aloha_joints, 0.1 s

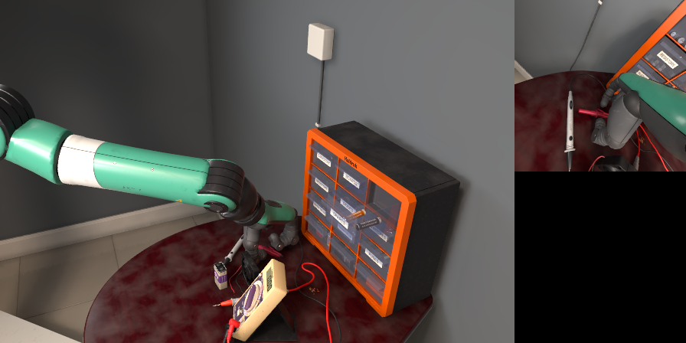R joints -18 28 52 32 -54 -56, 687 309 -1, 2 3 -100, 49 87 3, 15, tips 24 33 133, 27 84 135, 9 54 92. Camera 926 -356 610, -33 80 -50, 93 38 0
[-0.315, 0.497, 0.909, 0.551, -0.947, -0.969, 0.13, 0.024, 0.033, 0.133, 0.027, 0.084, 0.135, 0.009, 0.054, 0.092]

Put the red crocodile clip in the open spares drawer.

[-0.317, 0.488, 0.941, 0.543, -0.965, -0.954, 0.13, 0.024, 0.033, 0.133, 0.026, 0.084, 0.135, 0.009, 0.054, 0.093]
